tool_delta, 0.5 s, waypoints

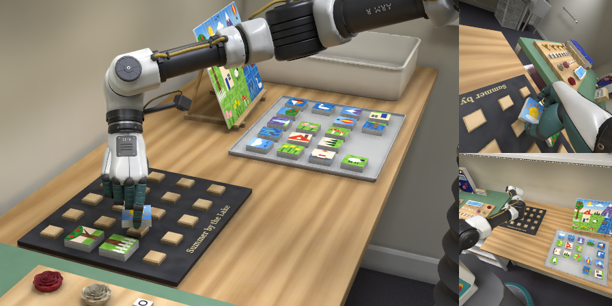R -143 617 1084, 1 100 0, 12 0 -99, 29, tips 15 16 124, 15 77 125, 6 45 63, -10 43 56, -22 42 51. Base. Camera 686, 1 42 91, 100 -3 0

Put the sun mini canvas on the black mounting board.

R431503501500499595485t500510499i501491499m500500501r500500500l500499501 B500500500
